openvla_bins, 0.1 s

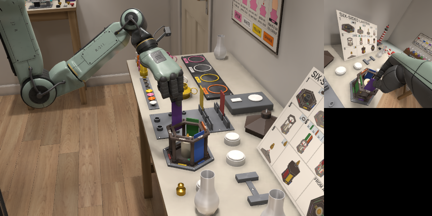R 41 -23 1159, 21 88 43, 47 29 -83, 0, tips 20 47 148, 23 64 151, 8 54 76, -13 52 68. Base. Camera 1556, -3 -88 -47

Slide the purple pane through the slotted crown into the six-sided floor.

128 139 134 128 128 128 1 128 128 128 128 128 128 128 128 128 128 128 128 128 128 128
